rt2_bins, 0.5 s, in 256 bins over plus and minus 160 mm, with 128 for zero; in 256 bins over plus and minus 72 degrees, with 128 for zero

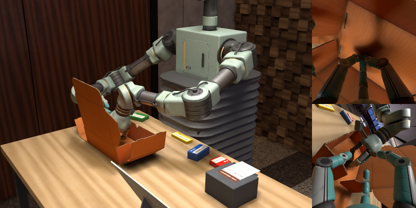R 500 -96 105, -2 99 -15, 88 9 47, 63, tips 0 -41 146, 38 22 147, -25 22 146. L 517 -28 16, 15 -35 -93, -81 50 -32, 0, tips 0 1 145, 4 -7 147, -6 -6 145. Base. Camera 1166 1147 657, -56 -76 -34, -80 60 -1

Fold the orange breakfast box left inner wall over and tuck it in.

0 128 128 127 128 129 128 106 128 127 128 128 128 128 119 127 127 128 128 128 128 128 128 181 128 128 128 128 128 128 128 128 128 128 128 128
